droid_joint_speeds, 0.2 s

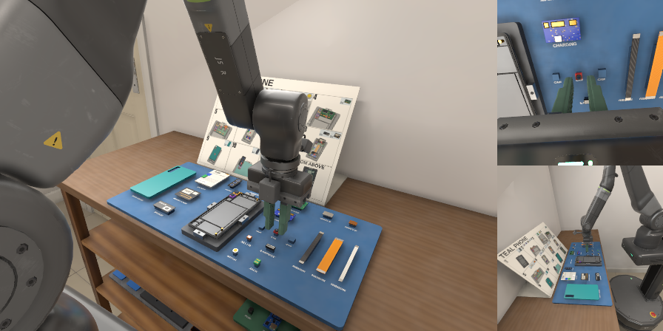R joints -1 46 105 0 29 7, 472 -58 38, 0 0 -100, -10 -100 0, 19. Torso joints 487. Camera 44 -223 384, 80 43 -43, 48 -88 1

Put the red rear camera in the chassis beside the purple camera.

[0.00, 0.04, -0.01, 0.00, -0.02, 0.00, 0.83, 0.000]
